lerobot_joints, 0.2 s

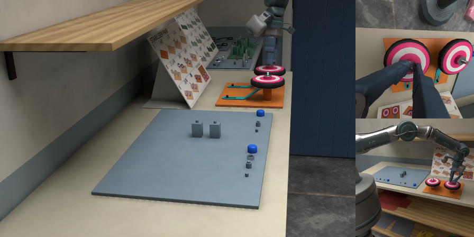R joints 76 72 48 13 69 -44, 254 -675 118, 16 19 -97, 59 77 25, 14. Torso joints 320. Base. Camera 818 1022 536, -10 -93 -34, -99 13 -5
{"j1.pos": 75.8, "j2.pos": 71.9, "j3.pos": 48.2, "j4.pos": 12.8, "j5.pos": 68.9, "j6.pos": -43.7, "grip.pos": 16, "t1.pos": 319.8, "forward.pos": 0.0, "left.pos": 0.0, "turn_left.pos": 0.0}

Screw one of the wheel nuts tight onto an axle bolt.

{"j1.pos": 76.6, "j2.pos": 66.7, "j3.pos": 59.5, "j4.pos": 17.6, "j5.pos": 56.3, "j6.pos": -18.1, "grip.pos": 0, "t1.pos": 319.7, "forward.pos": 0.1, "left.pos": 0.2, "turn_left.pos": 0.0}
